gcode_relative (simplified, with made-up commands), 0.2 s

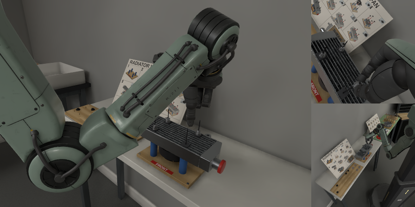R 459 267 198, 0 0 -100, 16 99 0, 0, tips 20 43 149, 22 70 151, 8 53 80, -14 50 71. Base. Camera 384 -228 445, -5 92 -39, 100 7 4

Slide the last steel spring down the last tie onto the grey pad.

G91 G1 X-2.1 Y0.3 Z-6.0
